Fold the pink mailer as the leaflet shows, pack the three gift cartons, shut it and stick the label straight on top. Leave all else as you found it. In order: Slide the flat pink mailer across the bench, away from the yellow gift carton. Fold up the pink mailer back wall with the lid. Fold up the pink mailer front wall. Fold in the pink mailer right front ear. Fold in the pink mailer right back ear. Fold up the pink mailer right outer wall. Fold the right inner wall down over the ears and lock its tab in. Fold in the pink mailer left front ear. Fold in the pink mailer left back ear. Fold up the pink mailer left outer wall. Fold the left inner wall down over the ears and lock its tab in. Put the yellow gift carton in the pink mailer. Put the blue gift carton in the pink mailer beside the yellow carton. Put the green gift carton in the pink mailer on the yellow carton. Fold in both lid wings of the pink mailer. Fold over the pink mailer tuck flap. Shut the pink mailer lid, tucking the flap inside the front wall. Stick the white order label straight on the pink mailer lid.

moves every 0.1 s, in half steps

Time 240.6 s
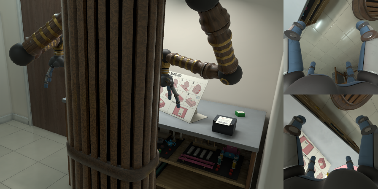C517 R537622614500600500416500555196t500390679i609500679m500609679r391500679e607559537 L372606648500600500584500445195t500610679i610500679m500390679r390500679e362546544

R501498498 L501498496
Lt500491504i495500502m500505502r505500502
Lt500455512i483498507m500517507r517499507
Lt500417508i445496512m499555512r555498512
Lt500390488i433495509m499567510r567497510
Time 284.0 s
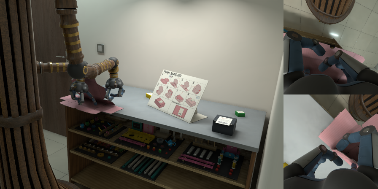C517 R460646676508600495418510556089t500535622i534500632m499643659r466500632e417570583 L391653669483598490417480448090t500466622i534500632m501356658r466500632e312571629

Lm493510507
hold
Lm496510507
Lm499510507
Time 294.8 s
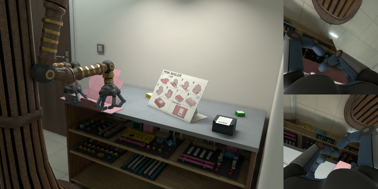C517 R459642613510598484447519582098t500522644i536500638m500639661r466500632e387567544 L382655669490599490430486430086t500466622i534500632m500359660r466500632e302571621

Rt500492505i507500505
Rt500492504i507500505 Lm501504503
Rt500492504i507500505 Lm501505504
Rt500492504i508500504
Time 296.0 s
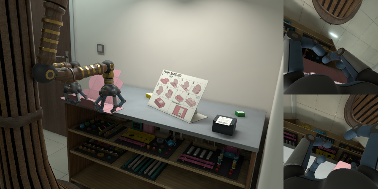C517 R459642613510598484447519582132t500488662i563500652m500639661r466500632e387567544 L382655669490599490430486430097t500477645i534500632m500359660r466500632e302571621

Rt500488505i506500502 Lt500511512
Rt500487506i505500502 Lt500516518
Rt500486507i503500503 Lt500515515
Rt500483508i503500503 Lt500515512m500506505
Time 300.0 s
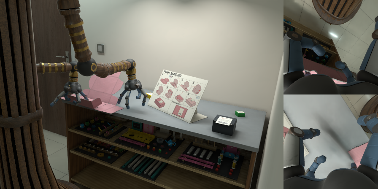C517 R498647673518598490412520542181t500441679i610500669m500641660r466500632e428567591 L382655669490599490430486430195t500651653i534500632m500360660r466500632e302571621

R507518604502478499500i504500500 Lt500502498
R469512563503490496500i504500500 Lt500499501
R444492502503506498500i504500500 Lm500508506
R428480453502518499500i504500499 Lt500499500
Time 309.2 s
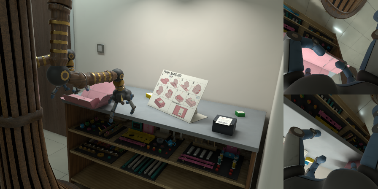C517 R479650648517592534421493561177t500444677i640500660m500641660r465500632e403569544 L382635672500600500432500427195t500641658i534500632m500360661r466500632e296571614

R495498496 L495502503
hold
L497500499
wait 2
Rm500499501
Rm500490507
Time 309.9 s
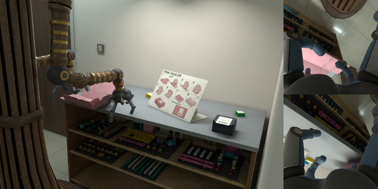C517 R478650648517592534421493561177t500444677i640500660m500640660r465500632e403569543 L381636673500600500432500427195t500641658i534500632m500360661r466500632e295570613

Rm500489508
Rm500488508
Rm500488507
Rm500488507
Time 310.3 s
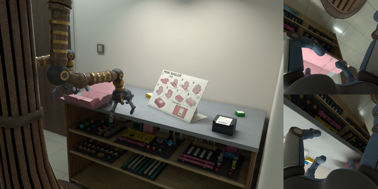C517 R478650648517592534421493561164t500444677i640500660m500628669r465500632e403569543 L381636673500600500432500427195t500641658i534500632m500360661r466500632e295570613

Rm500488506
Rt500499501m500488506
Rm500487505
Rt500499501m500487505
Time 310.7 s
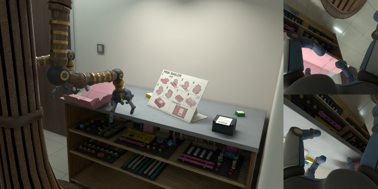C517 R478650648517592534421493561150t500443678i640500660m500613676r465500632e403569543 L381636673500600500432500427195t500641658i534500632m500360661r466500632e295570613

Rt500499500m500487504
Rt500499500m500489504
Rt500499500m500490503 L494496506498498497500
Rt500499501m500491503 L465486540489494481500
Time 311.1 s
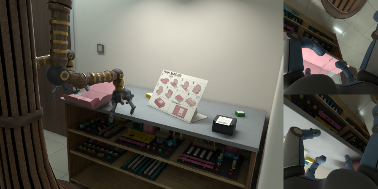C517 R478650648517592534421493561137t500442678i640500660m500599681r465500632e403569543 L381635673501600499432500426195t500641658i534500632m500360661r466500632e295570613

Rt500499501m500491503 L436474577481490462500
Rt500498501m500491503 L421472597477488455500
Rm500491502 L421480601476488456500
Rm500490502 L430498604474488462500
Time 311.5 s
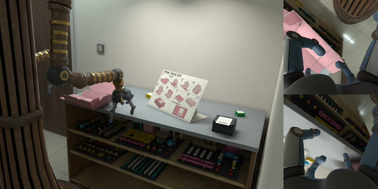C517 R478650648517592534421493561129t500441679i640500660m500589684r465500632e403569543 L367630692531594484440507421195t500641658i534500632m500360661r466500632e295570613

Rm500490502 L436514607473488467500
Rm500491502 L441524608473488472500
Rm500491502 L449528606473490476500
Rm500491501 L476530596475492484500
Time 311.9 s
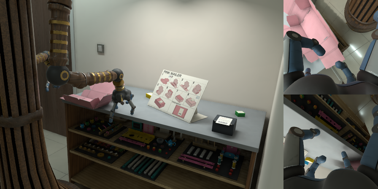C517 R478650648517592534421493561118t500440679i640500660m500578687r465500632e403569543 L356634716554578468448501415195t500641658i534500632m500360661r466500632e305571635

Rm500490501 L500534587477492492500
Rm500490501 L523536574478494498500
Rm500491501 L546536561482494501500
Rm500491501 L562532537488494502500
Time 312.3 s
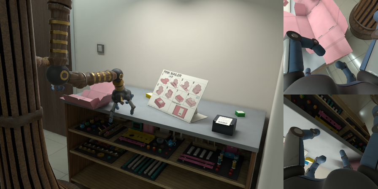C517 R478650648517592534421493561107t500440679i640500660m500567688r465500632e402569543 L361642733560568458451489413195t500641658i534500632m500360661r466500632e313565663

Rm500491500 L567522492495496503500
Rm500490500 L569514459501496502500
Rm500490500 L566510447504496500500
Rm500491500 L562506447504496500500
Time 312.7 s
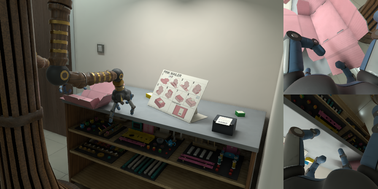C517 R478650648517592534421493561096t500440679i640500660m500556688r465500632e402569543 L376646729560568458454486412195t500641658i534500632m500360661r466500632e316565661

Rm500491500 L553504455
Rm500490499 L544504464
Rm500490499 L541502468
Rm500490499 L533500473
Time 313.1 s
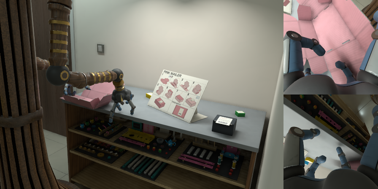C517 R478650648517592534421493561085t500440679i640500660m500545688r465500632e403569543 L387647721560568459455487412195t500641658i534500632m500360661r466500632e316567654

Rm500491499 L516500484
Rm500490498
Rm500490498 L499498498
Rm500490498
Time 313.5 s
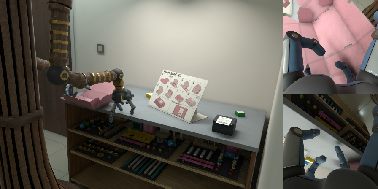C517 R478650648517592534421493561074t500440679i640500660m500533686r465500632e402569543 L389647719561568459455487412195t500641658i534500632m500360661r466500632e316568652

Rm500491498
Rm500491498
Rm500490497 L499496498
Rm500490497
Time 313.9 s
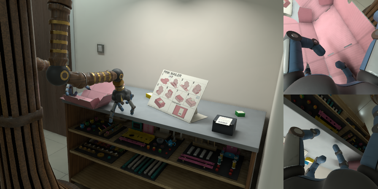C517 R478650648517592534421493561063t500440679i640500660m500523684r465500632e402569543 L389647719561568459455487412195t500641658i534500632m500360661r466500632e316568652

Rm500490497
Rm500491496
Rm500493497
Lt500500501
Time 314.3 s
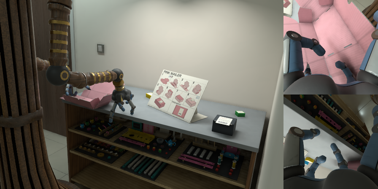C517 R478650648517592534421493561052t500440679i640500660m500512679r465500632e402569543 L389646719561568459455487412195t500641658i534500632m500360661r466500632e316568652

Lt500490508m500509507
Lt500483513m500511508
Lt500483512m500512508
Lt500482511m500512507
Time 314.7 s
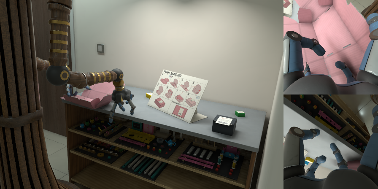C517 R478650648517592534421493561050t500440679i640500660m500510679r465500632e402569543 L389646719561568459455487412195t500631667i534500632m500369667r466500632e316568652

Lt500482510m500512507
Lt500480509m499512506
Lt500479510m498512506
Lt500478509m497512506
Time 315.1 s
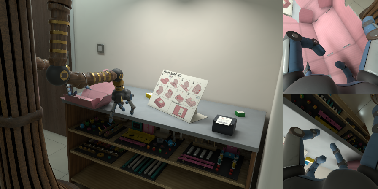C517 R478650648517592534421493561050t500440679i640500660m500510679r465500632e403569543 L388645719560568458455485412195t500624672i534500632m501376671r466500632e317567653

Lt500478509m496512506
Lt500477507m495513505
hold
Lt500484503m500513505
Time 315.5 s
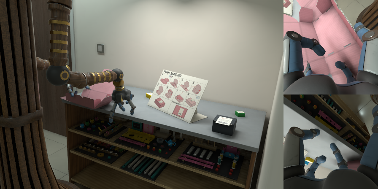C517 R478650648517592534421493561050t500440679i640500660m500510679r465500632e403569543 L389645719561568459455487412195t500604680i534500632m500382673r466500632e316568653

Lt500480504m501513505
L503508496t500477504m501513505
R498498501502500503500 Lt500476503m500513504
R494492501511500512500 Lt500481501m499513504
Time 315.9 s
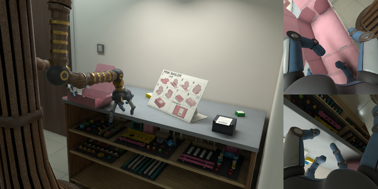C517 R478650648516592534421491561050t500440679i640500660m500510679r465500632e403569543 L389646719560568459455487412169t500583683i534500632m501395678r466500632e316568653

R489488501519502517500 Lt500489499m498513503
R488486500521502521500 L496498493
R488486500522500522500 L495500491
R487488501522500522500 L495500491
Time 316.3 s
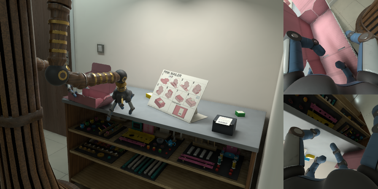C517 R476648649503588548424471559050t500440679i640500660m500510679r465500632e402569541 L389646718561568459455487412154t500575682i534500632m500401679r466500632e316568652

R488488502521500521500 L495500491t500500497
R488488502521500521500 L497502490t500505496
R489490501522500522500 L497502490500502500500t500505496
R488490502522500522500 L495500491t500504495m500507501
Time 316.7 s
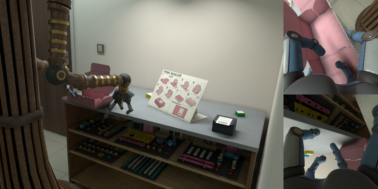C517 R472645651490578561431450553050t500440679i640500660m500510679r465500632e402569541 L388647716561568459455488412156t500580679i534500632m500404680r466500632e315568650

R488488502520500523500 L496498493t500497497m500507501
R488488502520500523500 L496500493t500488498m500508502
R488490502519500522500 L496500493
R488490502519498522500
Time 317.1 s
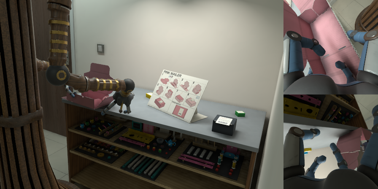C517 R470642652478565572441432544050t500440679i640500660m500510679r465500632e402569543 L387647715561568459454488412152t500576676i534500632m500405680r466500632e314569649

R489490501518498520500 Lt500494504
R494494501511500512500
Lt500494504
Lt500491503
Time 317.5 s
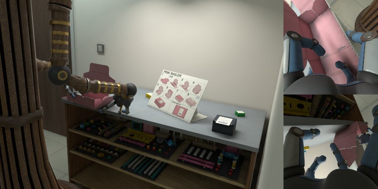C517 R468641653472556578448423537050t500440679i640500660m500510679r465500632e403570546 L387647715560568459454487412152t500576680i534500632m500404680r466500632e315569649

Lt500488502
R507500505499496498500 L497500495502498499500t500485499
R530500525499488498500 L494498490502490499500
R540498535500482500500 L493498483500484500500
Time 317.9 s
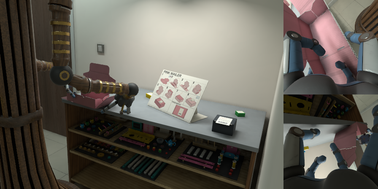C517 R471641655469557576446423535050t500440679i640500660m500510679r465500632e407571551 L386647714562568460456487411151t500571681i534500632m500400680r466500632e313569647

R525498525 L493498483500486500500t500502498
L493502488502490499500t500504496
L493506492502494499500t500505495
L494506494t500502496
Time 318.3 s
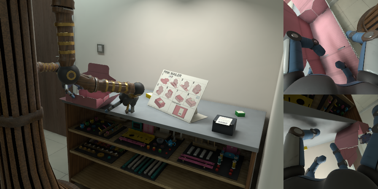C517 R474641658465556575445423532050t500440679i640500660m500510679r465500632e411571558 L386647712564568466464488408153t500576677i534500632m501404680r466500632e310570640

R497498499 Lt500498498
L500504500t500492502
L500502500
Lt500493504
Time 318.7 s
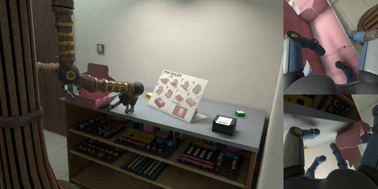C517 R474641658465557575445423532050t500440679i640500660m500510679r465500632e411571558 L385648712565568466464488408152t500578677i534500632m502406681r466500632e310570640

Lt500491504
R491498500 L500502500499500498500t500491503
R470500503502502503500 L500502500497500495500t500486502
R450502509504502507500 L500502500495498491500t500482499
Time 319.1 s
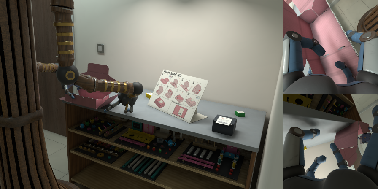C517 R471641659465556575446423532050t500440679i640500660m500510679r465500632e409571556 L385648712566567465463488408152t500576681i534500632m502405681r466500632e310570641

R444498520504502507500 L498502501495498491500t500482498
R445492524503502505500 L498502501495500491500
R448486527503500505500 L499504498494500490500t500499497m499511502
R451484527 L499506498491500489500t500503496
